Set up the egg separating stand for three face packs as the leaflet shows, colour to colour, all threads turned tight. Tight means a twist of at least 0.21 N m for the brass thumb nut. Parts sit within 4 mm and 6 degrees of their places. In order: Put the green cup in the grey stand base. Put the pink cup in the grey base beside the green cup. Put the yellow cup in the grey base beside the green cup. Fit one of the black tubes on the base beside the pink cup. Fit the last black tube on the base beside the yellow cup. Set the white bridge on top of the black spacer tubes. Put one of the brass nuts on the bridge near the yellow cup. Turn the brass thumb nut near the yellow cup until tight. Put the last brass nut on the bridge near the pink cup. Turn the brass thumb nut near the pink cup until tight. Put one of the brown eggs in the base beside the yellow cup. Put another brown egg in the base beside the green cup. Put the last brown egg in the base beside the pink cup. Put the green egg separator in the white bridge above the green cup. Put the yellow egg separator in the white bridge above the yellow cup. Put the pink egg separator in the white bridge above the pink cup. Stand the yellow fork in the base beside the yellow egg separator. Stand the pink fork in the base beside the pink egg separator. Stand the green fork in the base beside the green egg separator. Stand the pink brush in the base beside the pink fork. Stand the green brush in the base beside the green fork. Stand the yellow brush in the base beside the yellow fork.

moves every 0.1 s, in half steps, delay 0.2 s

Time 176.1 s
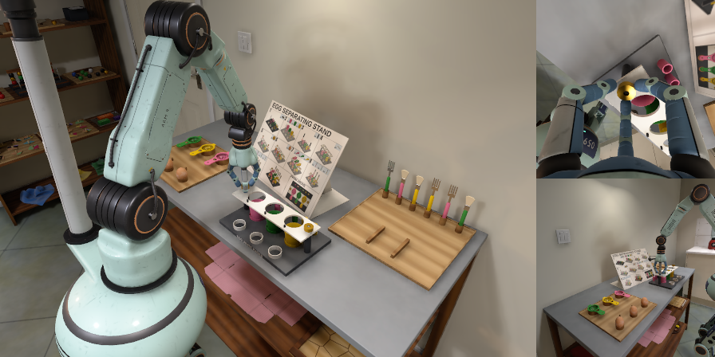C534 R474664490500600500595500470031t500477646i520512646m480512646e451534441

R500500500500388502500
R500500500500390502500
R500500500500390500500
R500500500500388500500
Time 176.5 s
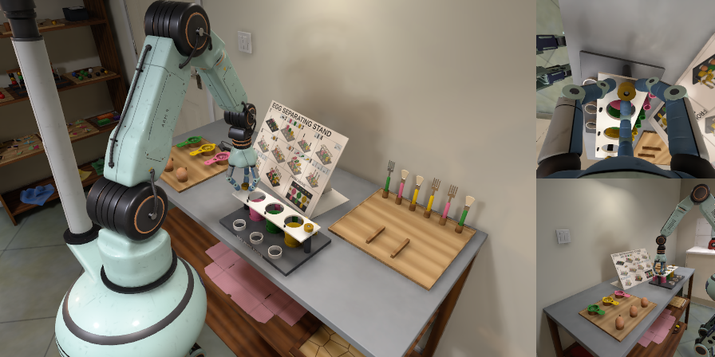C534 R474664490499600500586501550032t500476646i520512646m479512646e451534441

R500500500500388500500
R500500500500390500500
R500500500500390500500
R500500500500390502500
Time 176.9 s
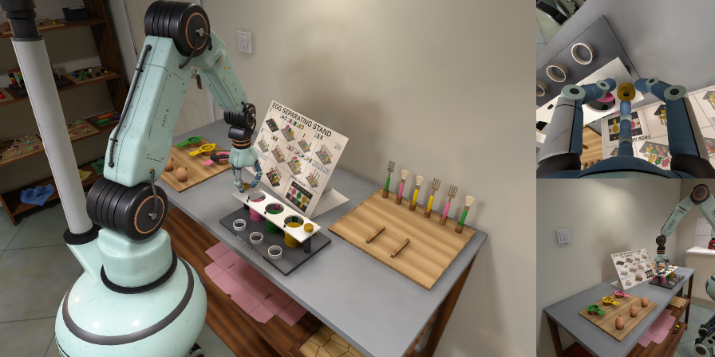C534 R475664490500600500521500598032t500476646i520512646m479512646e451534441

R500500500500390502500
R500500500500390500500
R500500500500390500500
R500500500500390500500
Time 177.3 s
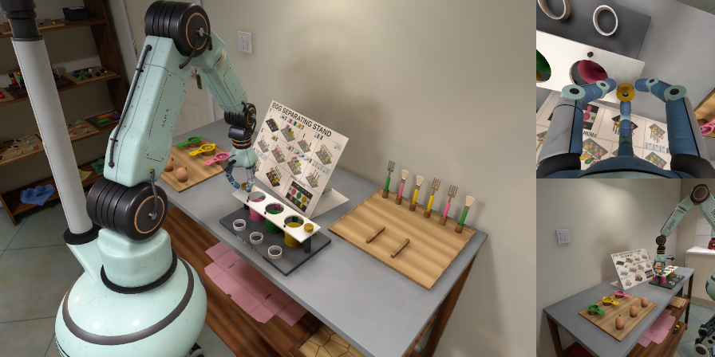C534 R475664490500600500443500582032t500476646i520512646m479512646e451534441

R500500500500390500500
R500500500500388500500
R500500500500390502500
R500500500500390502500t500505500i497498500m504498500
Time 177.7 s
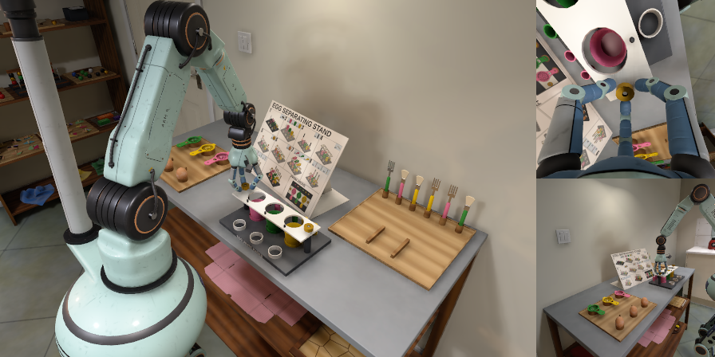C534 R475664490501600500401501513032t500476646i520512646m479512646e451534441

R500500500502388500500
R500500500502396500500m504498500
R500500500500436500500t500499500i497498500m504498500
R500500500500486500500i497498501m504498500
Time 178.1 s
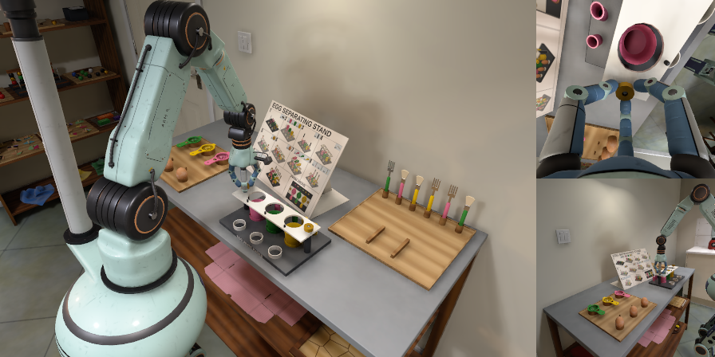C534 R475664490501600500423501436026t500479647i518511646m482511646e451534441

R500500500500542500500m500500499
R500500500500586500500t500504499i498499499m503498498
R500502500500606500500t500508497i492496495m508495495
R500502500500612500500t500511495i488493492m514491493
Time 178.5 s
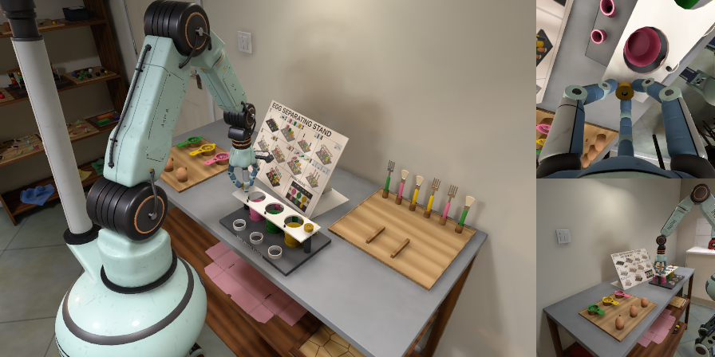C534 R475664490500600500420500440025t500478647i517509647m483510647e451533441

R500500500498612500500t500511495i488493493
R500500500498612500500t500510496i489494494
R500500500500612500500m512490493
R502500498500612498500
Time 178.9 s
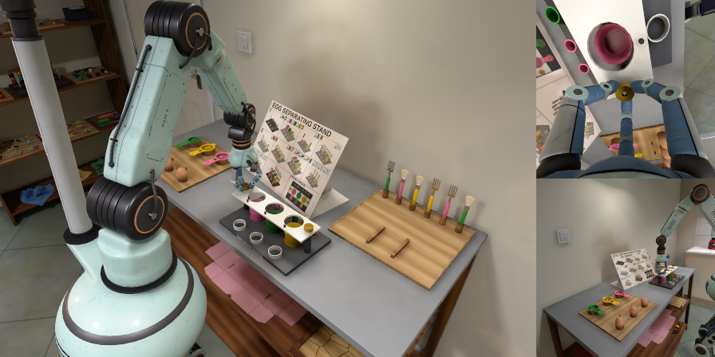C534 R474664490500600500401500517021t500481646i515509645m485511646e451534441

R502500498500610500500
R500500498500612500500
R500498498498612500500
R500500498498612500500
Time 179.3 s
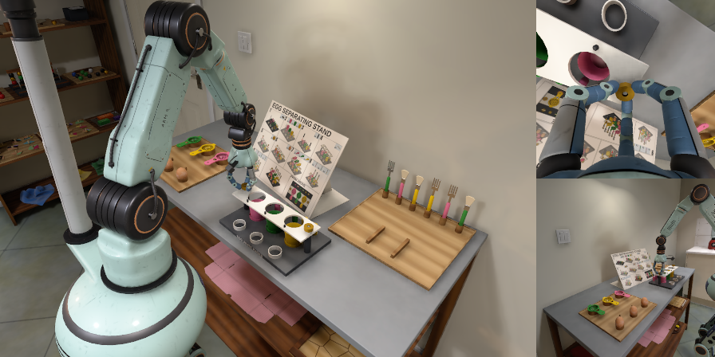C534 R475664490500600500446500584021t500481646i515509646m485511646e451534441

R500500498500612500500
R500498498500612500500
R500500496500612500500
R500500496500610500500m511488493
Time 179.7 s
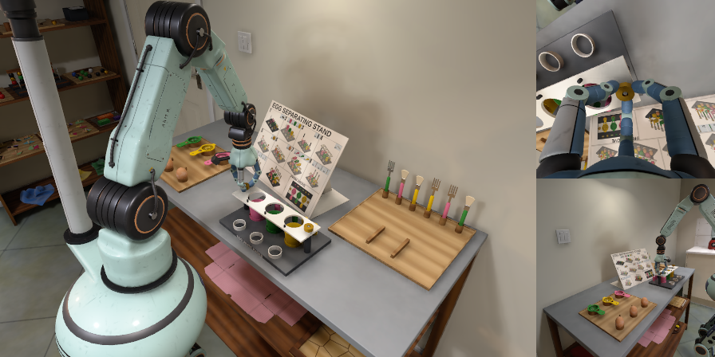C534 R475664490500600500526500597021t500481646i516509646m485511646e452534441

R500498498500610500500
R500500498498610500500
R498500496498612500500
R498500498500612500500
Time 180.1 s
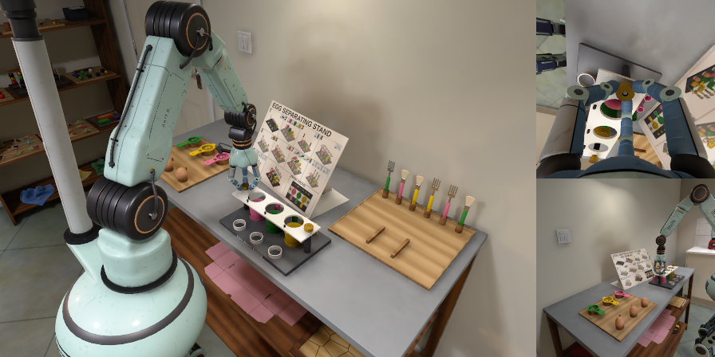C534 R475664490500600500589500547021t500481646i516509646m485511646e452534441

R498500498500612500500
R498498498500610500500
R498500498500612500500
R498500498500612498500
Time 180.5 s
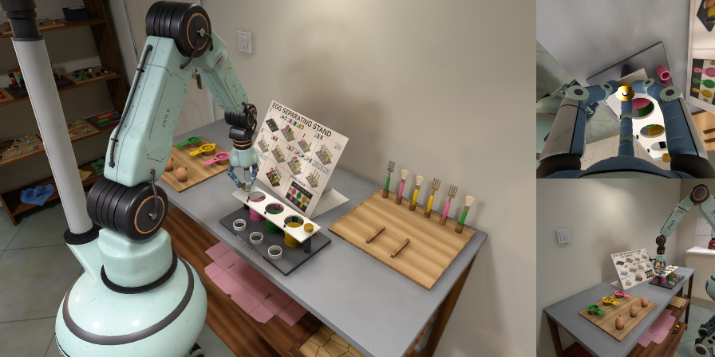C534 R475664490500600500594501466021t500481646i516509646m485511646e452534441

R498498498498610498500
R498500500500610500500
R498500500500612500500i489495495
R498498500500604500500
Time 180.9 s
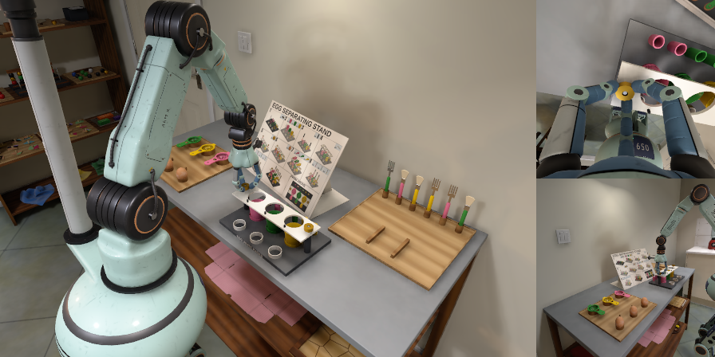C534 R475664490500600500539500408021t500481646i516509646m485511646e452534441

R498500500500566500500
hold
hold
hold
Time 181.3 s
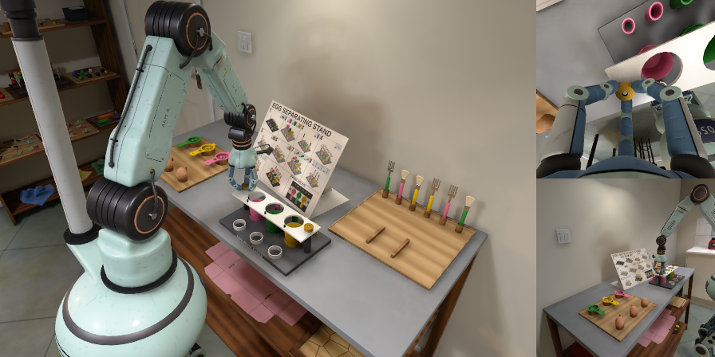C534 R475664490500600501480501402021t500481646i516509646m485510646e452534441

Rt500505498i494497498m505494497
R500498500500494500500t500499500i499500500m501500500
R500498500500456500500t500498500i502501500m498501500
R500500500500414500500t500497500i503502500m497502500
R500500500500392500500
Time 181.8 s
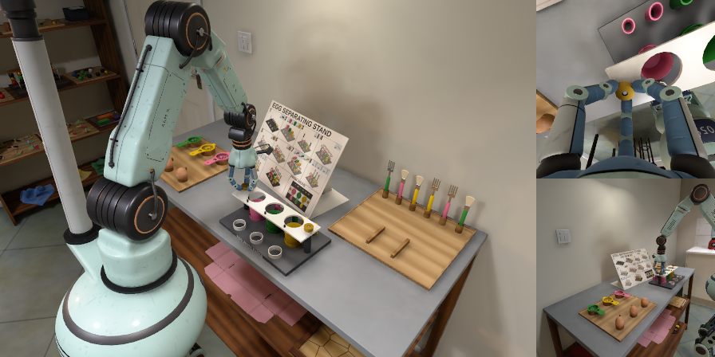C534 R475664490500600501485501401023t500479646i517510646m484511646e452534441

R500500500500388500500
R500500500500388500500m498500500
R500500500500390500500t500499500i501501500m498500500
R500500500500390502500i502501500m498500500
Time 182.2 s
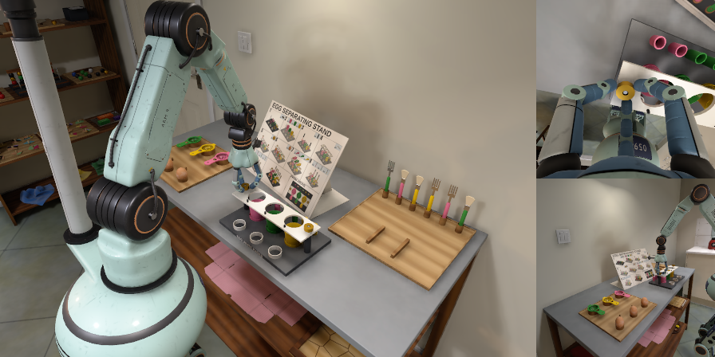C534 R475664490500600500560500420029t500477646i519511646m482513646e452534441

R500500500500390502500
R500500500500388500500m498500500
R500500500500388500500
R500500500500390500500
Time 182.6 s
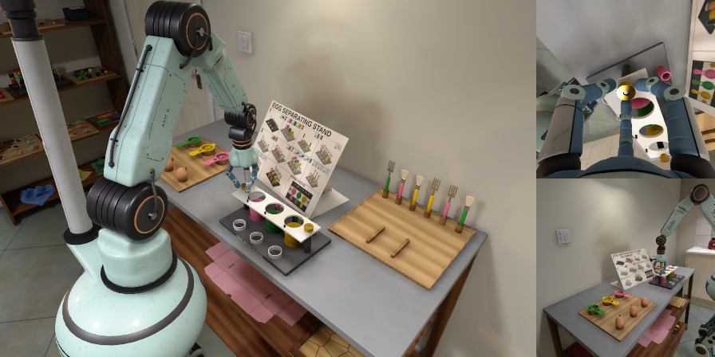C534 R475664490500600500599500489032t500476646i521512646m480512646e452534441

R500500500500390502500
R500500500500390502500
R500500500500390500500
R500500500500390500500
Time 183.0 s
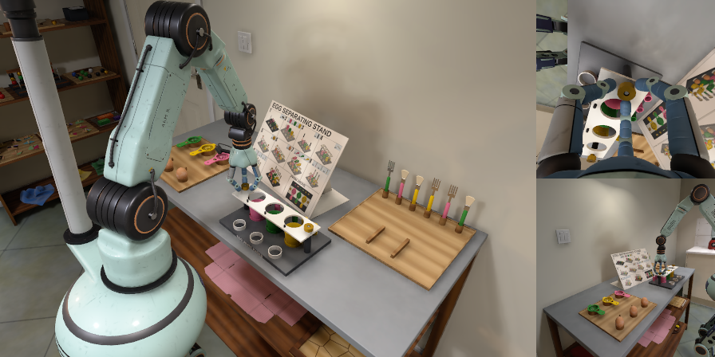C534 R475664490500600500575501566033t500476646i521512646m479512646e452534441

R500500500500390500500
R500500500500388502500
R500500500500390502500
R500500500500388500500
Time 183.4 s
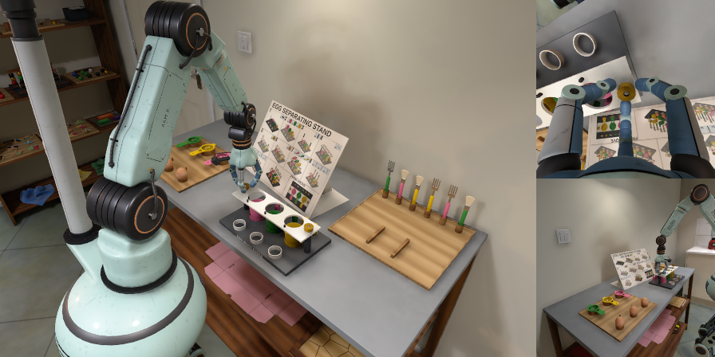C534 R475664490500600500503500600033t500476646i521512646m479512646e451534441

R500500500502388500500
R500500500500388500500
R500500500500392500500
R498500500500390500500
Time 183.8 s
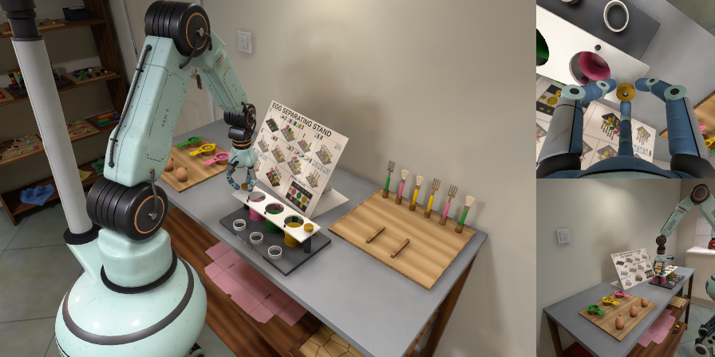C534 R475664490500600500428500569033t500476646i521512646m479512646e451534441

R500500500500396500500t500504500i496498500m503498500
R500500500500436500500
R500500500500476500500t500504500
Rt500504500i496498500m503498500
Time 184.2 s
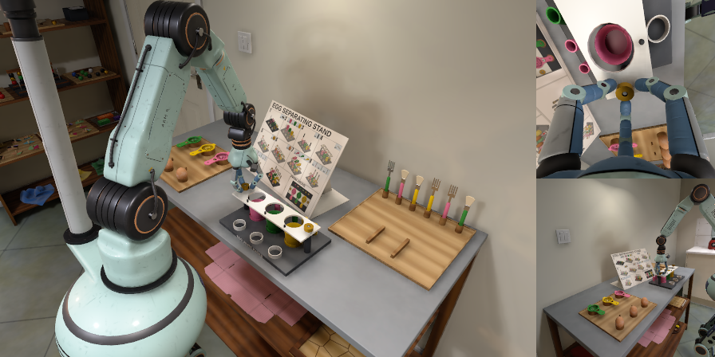C534 R475664490501600500400501500029t500478646i520511646m480512646e451534441

Rt500499500i496498500m503498500
Rt500499500i496498500
R500502500500510500500t500508497i492495496m508496496
R500502500500548500500t500516493i483490489m517490490
R500500500500588500500t500521489i476486483m524486484
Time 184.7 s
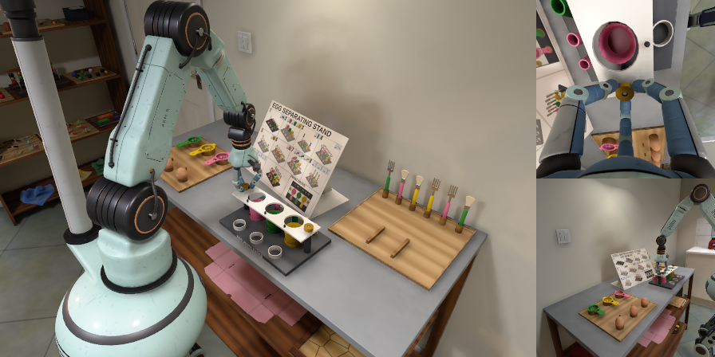C534 R475664490501600500400501496024t500479647i516510647m482510647e451534441

R500500500500606500500i476487484
R500500500500610500500t500519490
R500498500500612500500i476488485
R502498500500610500500
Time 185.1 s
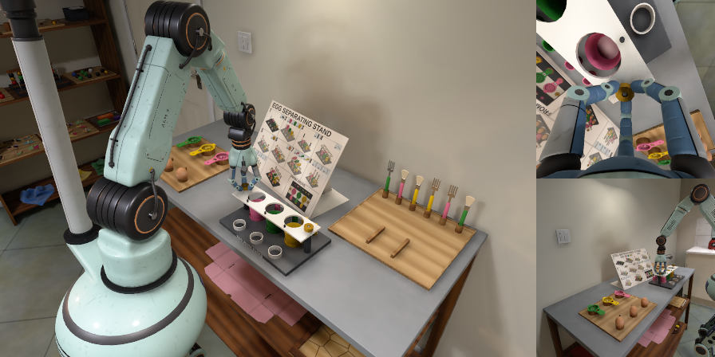C534 R474664490500600500412500548020t500482646i515508646m484510645e451534441

R502500500500610500500
R502498500500610500500
R502498500500610500500
R502500498498612500500
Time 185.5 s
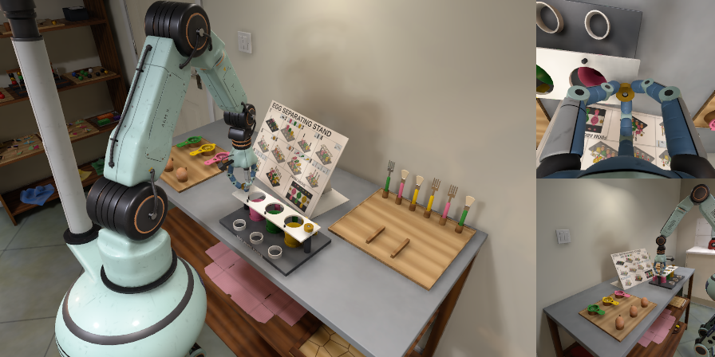C534 R474664490500600500476500597020t500482646i515508646m484511645e452534441

R502498498498612500500
R502498498500612498500t500518491i476489485m521484486
R502500498500612498500
R500498496500610500500i475489484
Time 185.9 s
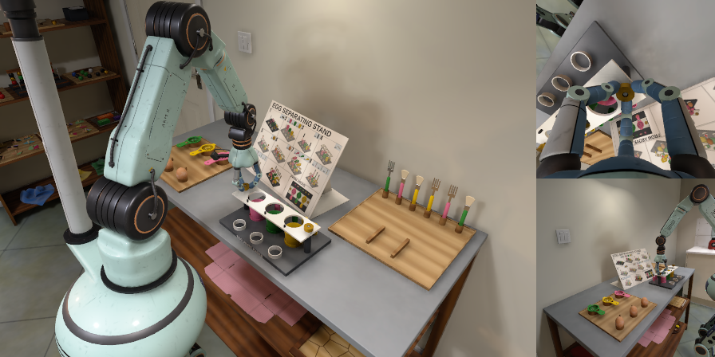C534 R474664490499600500555501583020t500482645i516509646m484511645e452534441

R500498496500610500500
R500500496498612500500
R500498496498610500500
R500498496500612500500
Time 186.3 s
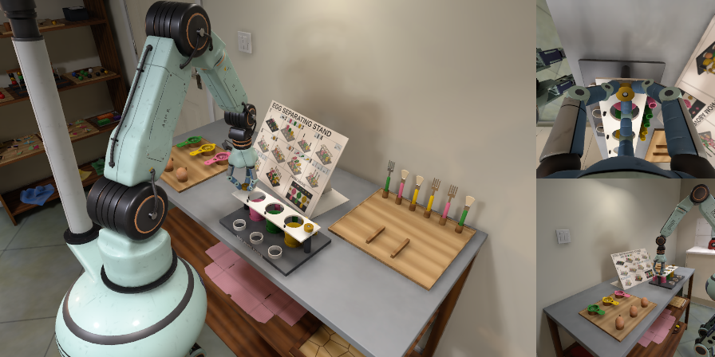C534 R475664491500600500599500516020t500482646i515509646m484510645e452534441

R498500496500612500500
R498498496498610500500
R498498498498596500500
R498500498500582498500t500519490i474490484m517482486
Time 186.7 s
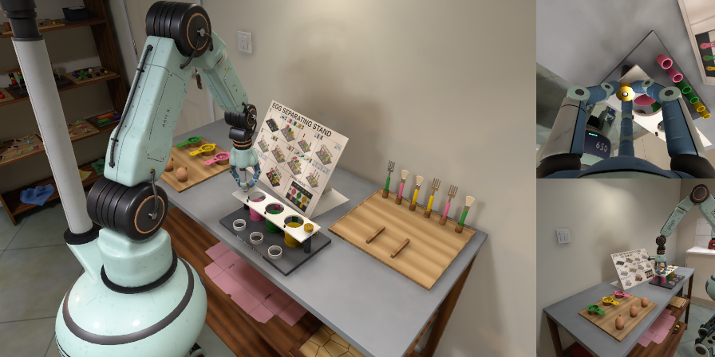C534 R475665490500600501579501438020t500482646i515509646m486512645e452534441

R500498498500572498500
R500498498500566500500i473492484m515479487
R500500500500558500500
R500498500498552500500i472494484m513477487
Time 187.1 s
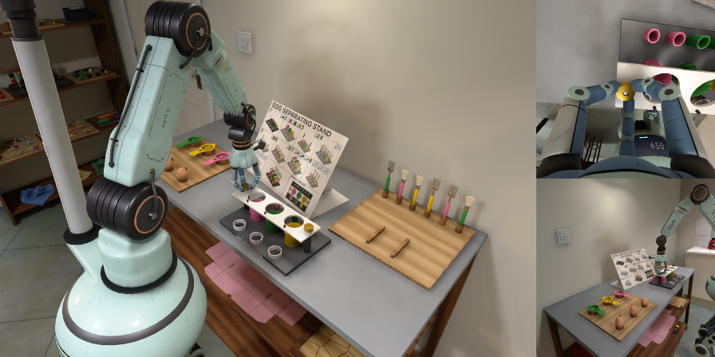C534 R475665490500600501527500404020t500482646i517507646m488513645e452534441

R500498500498532500500
Rt501520490i471496484m511475488
R500498498500504500500
Rt501520490i470496484m510474487
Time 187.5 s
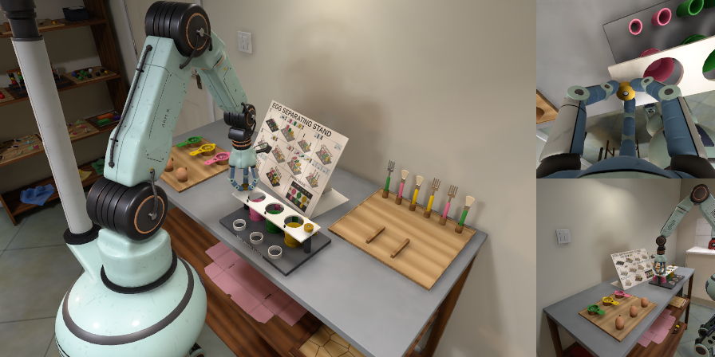C534 R475665490500600500493500400020t500481646i517506646m489514645e452534441

Rt501516492i478493488m510481490
Rt500506498i492499497m503494498
Rt500499500i501500500m499501500
Rt500497500i502502500m497502500
Rt500497499i503502500m496501500
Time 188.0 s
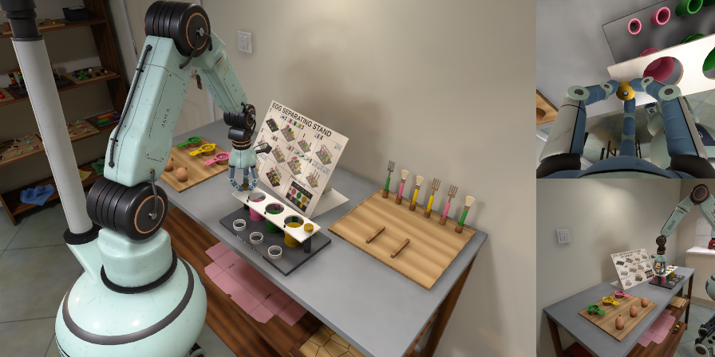C534 R474664490500600500492500400021t500480646i518506646m489514645e452534441

Ri502502500
hold
Ri501501500m498500500
Ri500502500m496498501
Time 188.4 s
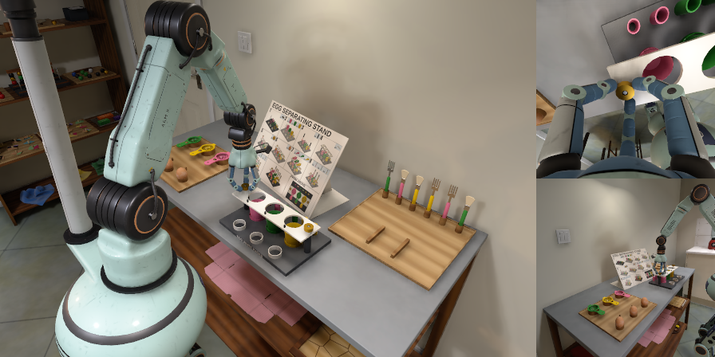C534 R475664490500600500491500400028t500477646i521508646m486516645e451534441

Ri500503500m495497501
Rt500499500m495497501
Rt500499501i500502500
hold
R500500500500494500500
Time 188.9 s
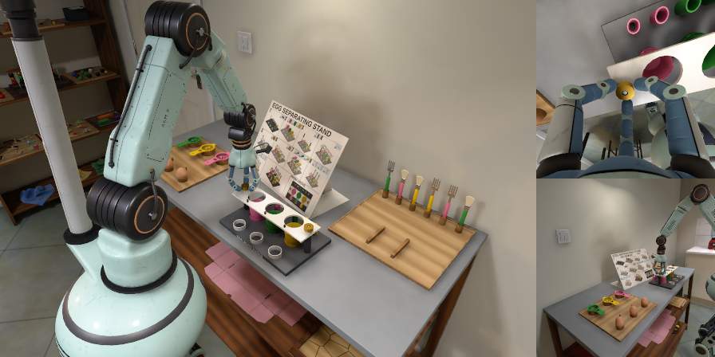C534 R475664490500600500491500400031t500476646i521511646m481513646e451534441

R500500500500462500500
R500500500500428500500
R500500500500414500500
R500500500500410502500
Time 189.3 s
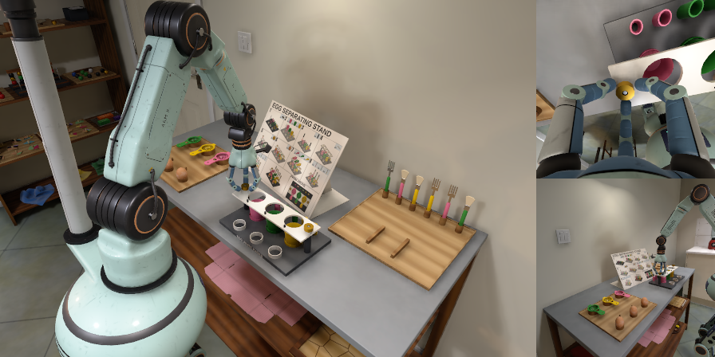C534 R475664490500600500503500400032t500476647i521512646m480512646e451534441

R500500500500410502500
R500500500500410500500
R500500500500410500500
R500500500500410502500
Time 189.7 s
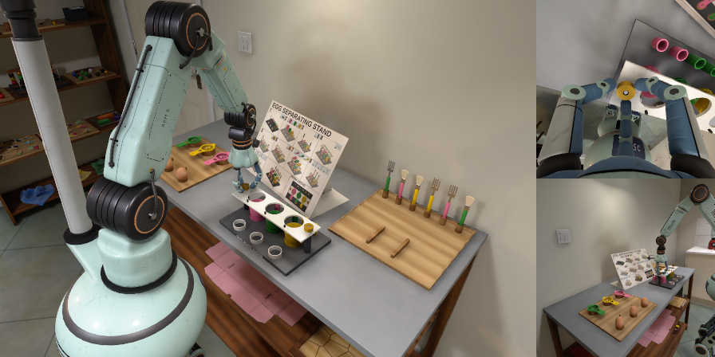C534 R475664490500600500564500423032t500476647i521512646m480512646e452534441

R500500500500410502500
R500498500502416500500
R500488500502448500500
R500478500500480500500t500494500i505503501m494503501
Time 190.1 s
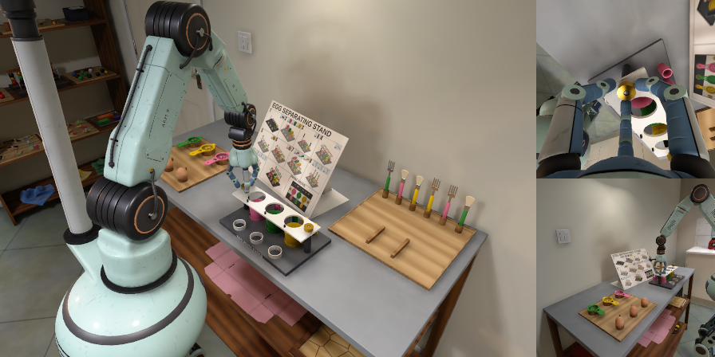C534 R474664490500600500598500480032t500476647i521512646m480512646e452534441

R495468506500494500500t500487500i511507501m488506501
R485464513500494498500i510506500
R470470523500488496500m493504500
R456480532500482494500
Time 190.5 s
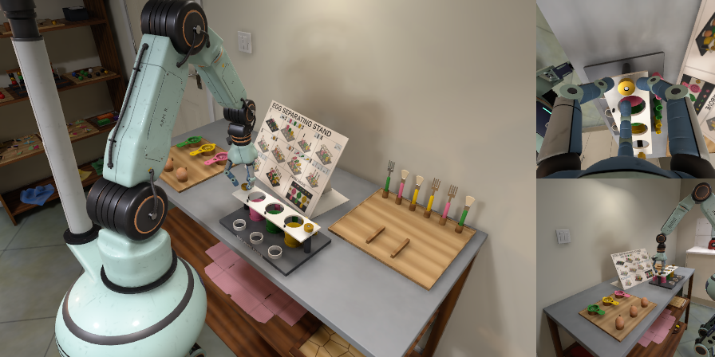C534 R474660490500600500600500504042t500470647i525514647m475515647e450532439

R439494543502476494500
R428504552502470494500
R422512557501468492500
R421514559503466492500
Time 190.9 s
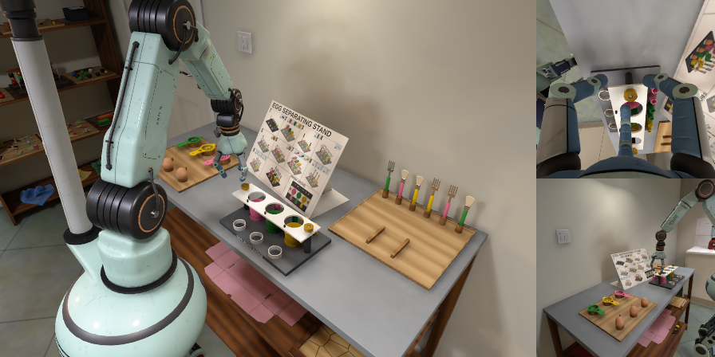C534 R465655497504600501598496517057t500463647i531518647m468518647e444530439

R421516559505466492500
R420516557505466492500
R420516557505466494500
R420516557505466494500
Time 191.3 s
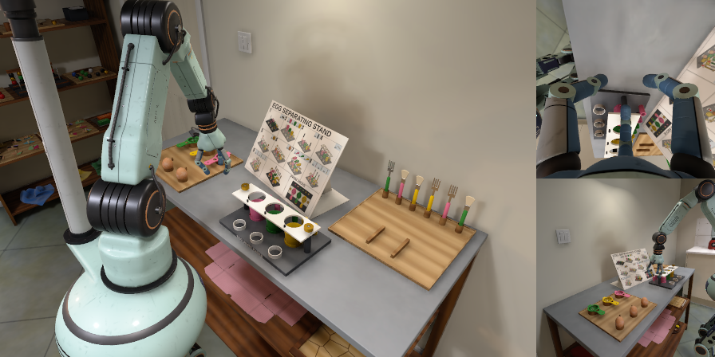C534 R448658510510599504591489541058t500463647i532518647m468519647e436534447

R424520554505468494500
R426524554505468494500
R424526554507468493500
R422528555508468495500
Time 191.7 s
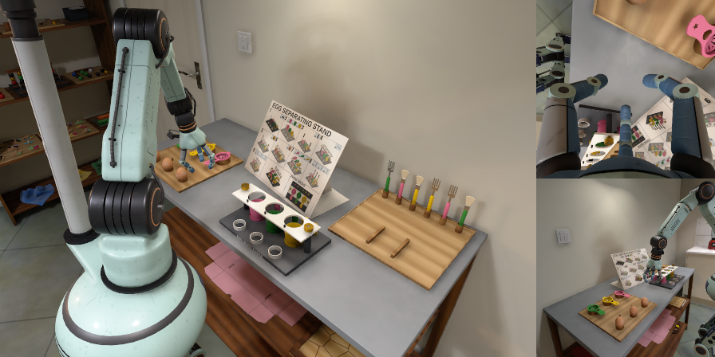C534 R431662522514598511577482562058t500463647i532518647m468519647e427539454

R426526552508468495500
R436524547508472495500
R455516534506480498500
R474510520504488500500
